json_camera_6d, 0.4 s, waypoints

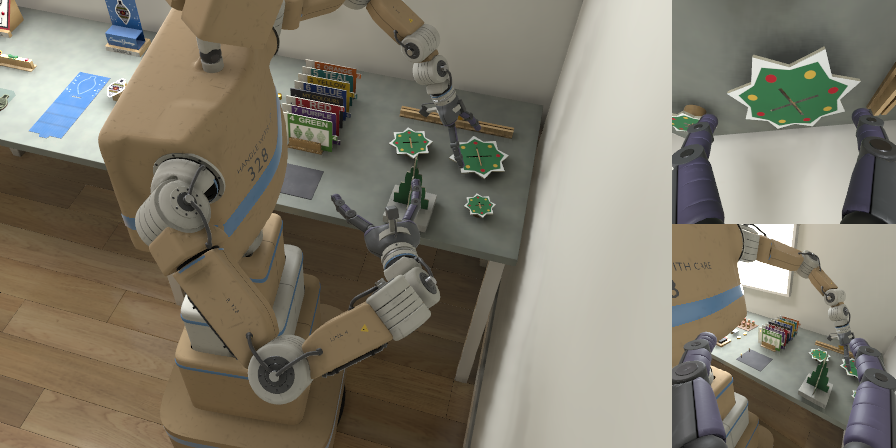R 74 -56 1217, -19 -71 68, 98 -19 8, 126, tips 0 -74 146, 0 74 147. L 346 -208 1754, 49 70 52, 40 -71 58, 126, tips 0 75 146, 0 -74 147. Base. Camera 1293, 0 -64 -77
{"right": {"position": [0.074, -0.056, 1.217], "rotation": [-0.069, -0.679, -0.731, 0.979, -0.186, 0.081], "gripper": 0.126, "thumb": [0.000, -0.074, 0.146], "index": [0.000, 0.074, 0.147]}, "left": {"position": [0.346, -0.208, 1.754], "rotation": [-0.770, 0.078, 0.633, 0.403, -0.709, 0.578], "gripper": 0.126, "thumb": [0.000, 0.075, 0.146], "index": [0.000, -0.074, 0.147]}, "base": [0.000, 0.000, 0.000]}

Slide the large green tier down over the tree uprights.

{"right": {"position": [0.074, -0.056, 1.217], "rotation": [-0.069, -0.678, -0.732, 0.979, -0.186, 0.080], "gripper": 0.126, "thumb": [0.000, -0.074, 0.146], "index": [0.000, 0.074, 0.147]}, "left": {"position": [0.353, -0.209, 1.762], "rotation": [-0.788, 0.123, 0.604, 0.344, -0.725, 0.596], "gripper": 0.126, "thumb": [0.000, 0.075, 0.146], "index": [0.000, -0.074, 0.146]}, "base": [0.000, 0.000, 0.000]}
